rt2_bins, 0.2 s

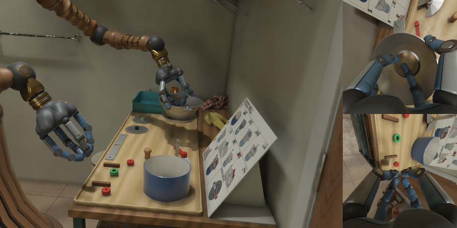R 545 -166 936, 61 10 -78, 68 -56 47, 16, tips 0 -17 178, 18 0 179, 0 18 179, -17 1 179. L 744 341 987, 50 -21 -84, -39 -92 0, 195, tips 0 94 179, 15 0 179, -2 -121 172, -15 0 179. Base. Camera 957 -901 1337, -19 93 -31, 97 22 6

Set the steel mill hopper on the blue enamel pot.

0 128 128 128 128 128 128 235 128 128 128 128 128 128 128 128 128 128 128 128 131 96 134 128 129 134 20 128 128 128 128 128 128 128 128 128 128 128 128 128 128 128
